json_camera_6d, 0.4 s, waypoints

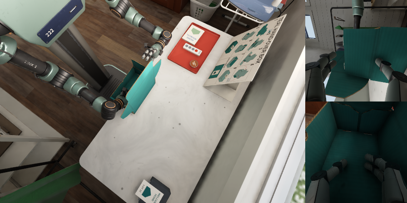R -114 -51 884, 40 -40 82, 90 35 -27, 41, tips 0 -30 146, 12 29 147, -12 27 147. L -39 -212 817, -50 79 -36, -3 40 92, 95, tips 0 56 146, 12 -56 148, -12 -57 148. Base. Camera 853, -4 -28 -96
{"right": {"position": [-0.114, -0.051, 0.884], "rotation": [0.183, -0.846, -0.502, 0.897, 0.353, -0.267], "gripper": 0.041, "thumb": [0.000, -0.030, 0.146], "index": [0.012, 0.029, 0.147], "middle": [-0.012, 0.027, 0.147]}, "left": {"position": [-0.039, -0.212, 0.817], "rotation": [-0.866, -0.469, 0.173, -0.032, 0.398, 0.917], "gripper": 0.095, "thumb": [0.000, 0.056, 0.146], "index": [0.012, -0.056, 0.148], "middle": [-0.012, -0.057, 0.148]}, "base": [0.000, 0.000, 0.000]}

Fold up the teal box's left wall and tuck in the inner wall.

{"right": {"position": [-0.115, -0.050, 0.891], "rotation": [0.191, -0.843, -0.504, 0.900, 0.355, -0.254], "gripper": 0.045, "thumb": [0.000, -0.030, 0.145], "index": [0.012, 0.029, 0.147], "middle": [-0.012, 0.036, 0.148]}, "left": {"position": [-0.040, -0.207, 0.827], "rotation": [-0.849, -0.497, 0.180, -0.025, 0.378, 0.925], "gripper": 0.076, "thumb": [0.000, 0.045, 0.146], "index": [0.012, -0.046, 0.148], "middle": [-0.012, -0.047, 0.148]}, "base": [0.000, 0.000, 0.000]}
